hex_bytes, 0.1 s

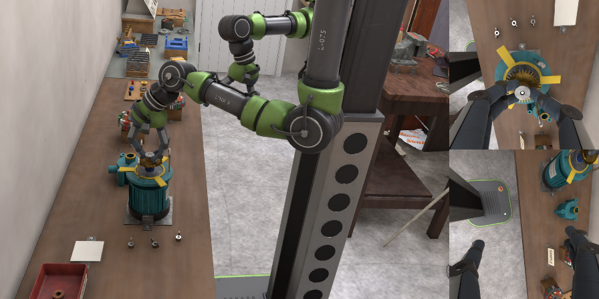R 68 566 1210, -27 95 -15, -96 -28 -9, 126, tips 0 -75 146, 12 74 147, -12 74 147. L -143 620 999, 0 100 0, -100 0 5, 12, tips 0 15 144, 12 -16 146, -12 -13 146. Base. Camera 1607, 5 51 86, 100 -9 0

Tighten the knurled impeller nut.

800800800800800800000800800800800800800800800800800800800800800800FF980086684D8007A18368007B0833800800800
